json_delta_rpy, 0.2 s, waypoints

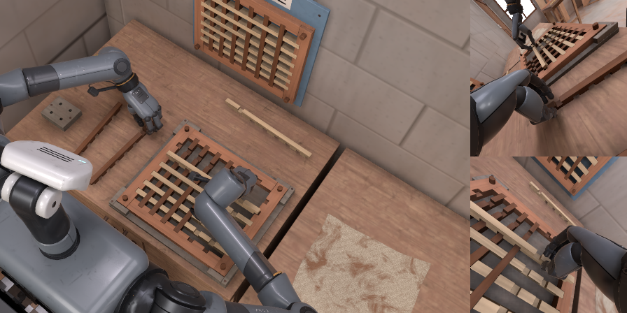R 485 -87 929, -10 -2 -99, 99 6 -10, 7, tips 17 35 123, 25 59 124, 6 59 124, -14 43 56. L 514 250 900, -1 -6 -100, 2 100 -6, 18, tips 17 -29 123, 25 -64 125, 6 -64 124, -13 -41 66. Base. Camera -75 -387 2264, 43 24 -87, 59 -81 7

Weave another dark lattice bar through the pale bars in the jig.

{"right": {"position": {"x": -0.2, "y": -2.1, "z": -4.1}, "rotation": {"roll": 0.2, "pitch": 0.0, "yaw": 0.3}, "grip": 0.00, "thumb": {"thumb_x": 5.9, "thumb_y": 35.0, "thumb_z": -18.0}, "index": {"index_x": -1.0, "index_y": -18.0, "index_z": -7.8}, "middle": {"middle_x": 0.0, "middle_y": -16.4, "middle_z": -8.9}, "ring": {"ring_x": 0.1, "ring_y": 0.0, "ring_z": -0.1}}, "left": {"position": {"x": 0.3, "y": 0.4, "z": -4.8}, "rotation": {"roll": 0.0, "pitch": 0.0, "yaw": 0.1}, "thumb": {"thumb_x": 0.1, "thumb_y": 0.0, "thumb_z": 0.0}, "index": {"index_x": -0.2, "index_y": 0.4, "index_z": 0.0}, "middle": {"middle_x": 0.0, "middle_y": 0.7, "middle_z": 0.0}, "ring": {"ring_x": -0.2, "ring_y": 0.1, "ring_z": -0.2}}}
